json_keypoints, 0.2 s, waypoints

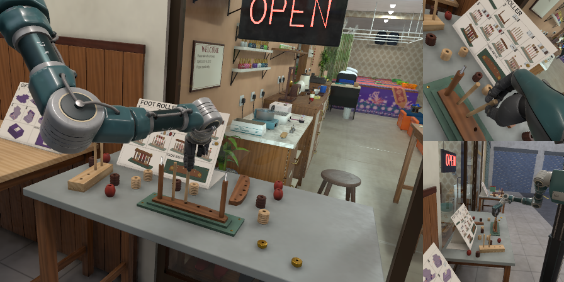R 69 -602 156, 11 0 -99, 96 -26 10, 2, tips 15 37 124, 24 54 125, 6 53 125, -10 41 60, -21 40 55. Base. Camera -784 -303 504, 88 -38 -28, -37 -93 9
{"arm": {"points": [56.6, -602.1, 275.7, 58.8, -599.3, 155.3, 79.8, -605.0, 157.5], "thumb": [15.2, 37.0, 123.9], "index": [23.7, 54.4, 125.3], "middle": [6.1, 53.3, 124.9], "ring": [-9.9, 41.4, 60.3], "little": [-21.2, 40.0, 54.8]}, "base": [0.0, 0.0, 0.000]}

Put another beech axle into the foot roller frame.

{"arm": {"points": [57.6, -603.1, 274.2, 60.6, -600.5, 153.8, 80.0, -605.8, 155.9], "thumb": [16.2, 40.4, 122.9], "index": [22.9, 50.4, 123.7], "middle": [6.0, 51.6, 124.1], "ring": [-10.1, 40.8, 59.7], "little": [-20.8, 39.9, 54.9]}, "base": [0.0, -0.2, 0.000]}
